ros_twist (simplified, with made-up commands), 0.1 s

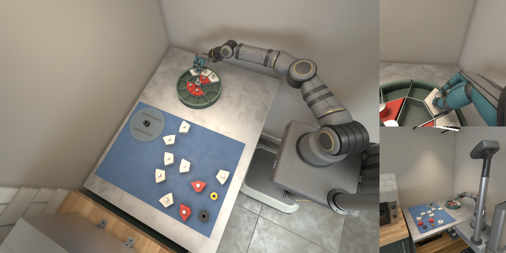R 692 -206 60, 29 51 -81, 87 -50 0, 4, tips 14 28 105, 13 50 106, 6 37 54. Base. Camera 374 345 855, 24 -28 -93, -90 -43 -10

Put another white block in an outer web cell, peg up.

twist: {linear: {x: -0.003, y: -0.004, z: -0.024}, angular: {x: 0.00, y: 0.00, z: 0.00}}
gripper: {position: 0.000}
thumb: {thumb_x: 0.000, thumb_y: 0.000, thumb_z: 0.000}
index: {index_x: 0.000, index_y: 0.000, index_z: 0.000}
middle: {middle_x: 0.000, middle_y: 0.000, middle_z: 0.000}
cmd_vel: {linear: {x: 0.000, y: 0.000}, angular: {z: 0.00}}
